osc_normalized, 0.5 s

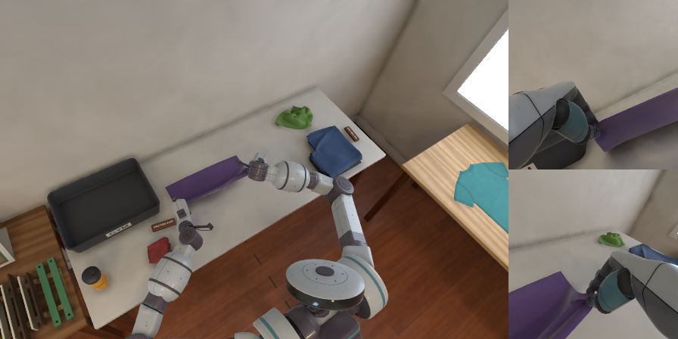R 852 -202 117, 26 12 -96, 46 -89 1, 0, tips 22 47 153, 30 64 155, 6 58 154. L 852 213 119, 59 -13 -80, -80 0 -59, 0, tips 20 -44 154, 26 -61 154, 7 -58 153. Base. Camera 136 402 1546, 41 -36 -84, -55 -83 8

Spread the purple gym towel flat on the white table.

[-0.269, 0.000, -0.252, -0.012, 0.033, -0.003, 0.99, 0.000, 0.000, 0.000, 0.000, 0.000, 0.000, 0.000, 0.000, 0.000, -0.270, 0.002, -0.246, 0.000, -0.045, -0.002, 0.99, 0.000, 0.000, 0.000, 0.000, 0.000, 0.000, 0.000, 0.000, 0.000, 0.000, 0.000, 0.000]
